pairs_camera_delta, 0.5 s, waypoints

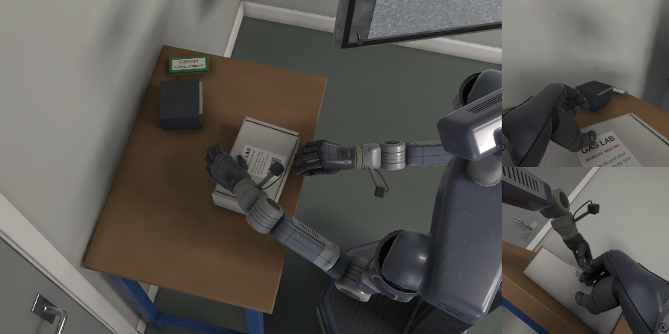R 132 11 1710, -81 30 51, -58 -30 -76, 17, tips 15 30 124, 21 62 125, 4 63 125, -12 63 121, -28 65 109. L -50 -37 1692, 4 -39 92, 86 49 17, 41, tips 12 -21 124, 21 -76 126, 4 -77 126, -12 -77 121, -28 -79 109. Base. Camera 2525, -3 -41 -91

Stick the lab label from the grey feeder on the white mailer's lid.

R: position x=-9 y=+5 z=+16 rotation rx=-0.1 ry=-0.4 rz=-0.6 grip=-1 thumb thumb_x=+0 thumb_y=+0 thumb_z=+0 index index_x=+0 index_y=+0 index_z=+0 middle middle_x=+0 middle_y=+0 middle_z=+0 ring ring_x=+0 ring_y=+0 ring_z=+0 little little_x=+0 little_y=-1 little_z=+0 | L: position x=+35 y=+14 z=-1 rotation rx=-0.5 ry=+0.2 rz=+0.2 grip=+18 thumb thumb_x=-4 thumb_y=+17 thumb_z=+0 index index_x=+0 index_y=+0 index_z=+0 ring ring_x=+0 ring_y=+0 ring_z=+0 little little_x=+0 little_y=+0 little_z=+0 | base forward=+0 left=+0 turn_left=+0.0
